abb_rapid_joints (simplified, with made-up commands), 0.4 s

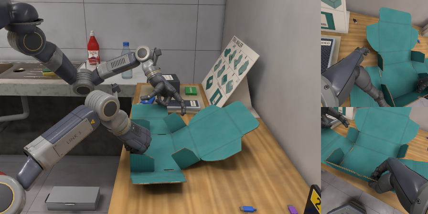R joints 40 45 -72 103 45 -77 51, 470 -38 839, -22 42 -88, 98 11 -19, 0, tips 17 31 124, 21 43 123, 6 44 122, -10 43 56, -22 41 51. L joints 44 48 -46 80 65 -81 40, 562 172 885, -18 -75 -63, -92 -9 37, 96, tips 15 37 106, 21 -130 107, 4 -130 108, -8 -30 67, -17 -27 78. Torso joints 508. Base. Camera 550 -839 1335, 0 92 -40, 100 0 1
T_ROB_R: MoveAbsJ [40.4,45.0,-71.9,103.0,45.3,-76.6,50.9], v10, fine, tool0;
T_ROB_R: g_MoveTo 0.0;
T_ROB_R: Set_thumb [16.7,31.0,124.3];
T_ROB_R: Set_index [21.3,43.4,122.7];
T_ROB_R: Set_middle [6.2,44.4,121.9];
T_ROB_R: Set_ring [-9.9,42.7,55.7];
T_ROB_R: Set_little [-21.7,41.4,50.9];
T_ROB_L: MoveAbsJ [44.1,47.5,-46.1,80.4,65.4,-81.5,40.4], v10, fine, tool0;
T_ROB_L: g_MoveTo 96.0;
T_ROB_L: Set_thumb [15.0,36.6,106.1];
T_ROB_L: Set_index [21.0,-129.8,106.6];
T_ROB_L: Set_middle [4.2,-130.4,108.4];
T_ROB_L: Set_ring [-8.4,-30.1,67.1];
T_ROB_L: Set_little [-16.8,-26.6,78.3];
Set_torso [507.8];
Set_base [0.0,0.0,0.0];

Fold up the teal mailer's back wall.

T_ROB_R: MoveAbsJ [41.3,43.5,-73.0,102.7,43.7,-75.3,50.4], v20, fine, tool0;
T_ROB_R: Set_thumb [17.7,55.6,116.0];
T_ROB_R: Set_index [20.7,39.5,121.0];
T_ROB_R: Set_middle [5.4,40.5,120.1];
T_ROB_R: Set_ring [-10.1,42.9,55.3];
T_ROB_R: Set_little [-21.1,40.6,51.8];
T_ROB_L: MoveAbsJ [40.7,44.7,-49.0,77.3,63.1,-75.1,39.5], v150, fine, tool0;
T_ROB_L: Set_index [20.9,-130.0,106.5];
T_ROB_L: Set_middle [4.3,-130.2,108.1];
T_ROB_L: Set_ring [-9.0,-31.8,63.7];
T_ROB_L: Set_little [-15.4,-27.8,73.8];
Set_base [-0.1,0.1,0.0];
